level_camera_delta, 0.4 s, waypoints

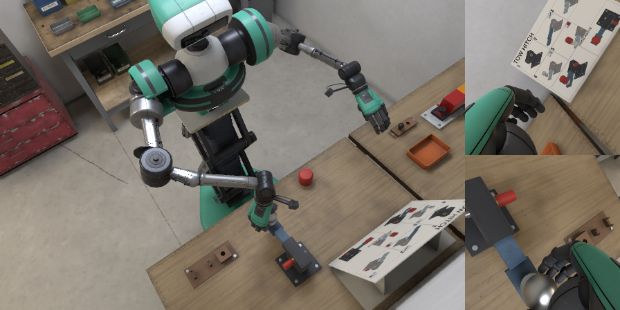R -15 1167 500, 24 90 37, -50 44 -74, 52, tips 15 14 124, 21 80 125, 4 80 125, -13 81 122, -28 83 110. L 391 1105 824, 36 91 -21, -24 31 92, 75, tips 15 -2 124, 21 -91 125, 4 -92 125, -12 -92 122, -27 -90 109. Base. Camera 2166, -11 83 55, 99 13 0

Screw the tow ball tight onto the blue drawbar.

R503500502500389500490t500505500i500495500m500495500r500495500l500496500 L500500500500500500499i500500500m500500500r500500500l500496498 B500500500
